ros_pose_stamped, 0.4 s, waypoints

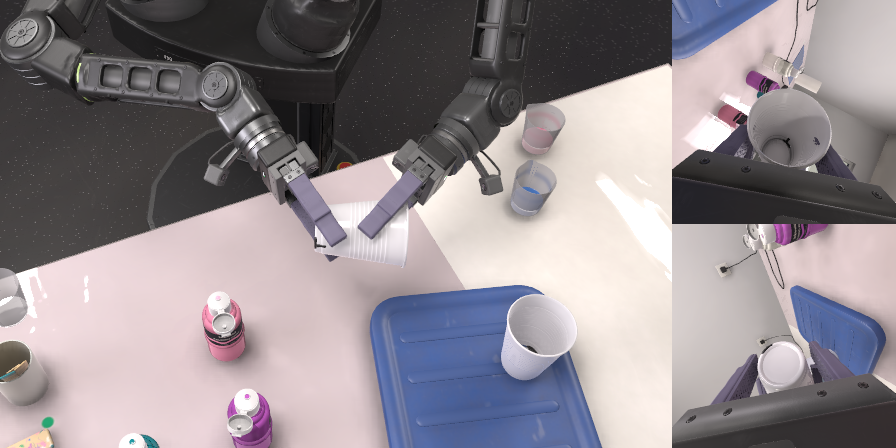R 511 368 964, 51 81 -28, -33 -12 -94, 77. L 487 407 969, 89 -36 -26, 33 12 94, 77. Camera 1019 535 1753, -55 -18 -81, -36 93 4
right_pose: {position: {x: 0.5113, y: 0.3679, z: 0.9635}, orientation: {x: -0.740, y: 0.304, z: -0.105, w: 0.591}}
right_gripper: {position: 0.0768}
left_pose: {position: {x: 0.4865, y: 0.4073, z: 0.9694}, orientation: {x: 0.603, y: 0.518, z: 0.277, w: 0.539}}
left_gripper: {position: 0.0770}

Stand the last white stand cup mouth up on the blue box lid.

right_pose: {position: {x: 0.5066, y: 0.3633, z: 0.9664}, orientation: {x: -0.740, y: 0.304, z: -0.105, w: 0.590}}
right_gripper: {position: 0.1098}
left_pose: {position: {x: 0.4863, y: 0.4074, z: 0.9691}, orientation: {x: 0.603, y: 0.518, z: 0.277, w: 0.540}}
left_gripper: {position: 0.0757}
